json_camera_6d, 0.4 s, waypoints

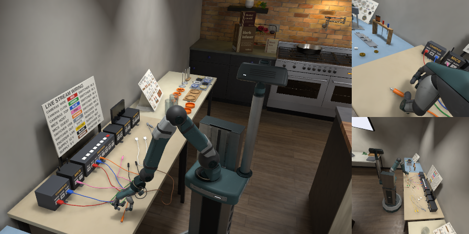R -276 490 1484, -6 98 18, -99 -8 7, 14, tips 17 26 106, 17 68 108, 7 44 74. Base. Camera 2043, 3 -88 -48
{"arm": {"position": [-0.276, 0.490, 1.484], "rotation": [-0.086, 0.179, -0.980, -0.994, -0.078, 0.073], "gripper": 0.014, "thumb": [0.017, 0.026, 0.106], "index": [0.017, 0.068, 0.108], "middle": [0.007, 0.044, 0.074]}, "base": [0.000, 0.000, 0.000]}

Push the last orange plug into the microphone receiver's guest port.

{"arm": {"position": [-0.279, 0.540, 1.493], "rotation": [-0.066, 0.182, -0.981, -0.996, -0.067, 0.054], "gripper": 0.014, "thumb": [0.017, 0.026, 0.106], "index": [0.018, 0.068, 0.108], "middle": [0.007, 0.043, 0.073]}, "base": [0.000, 0.000, 0.000]}
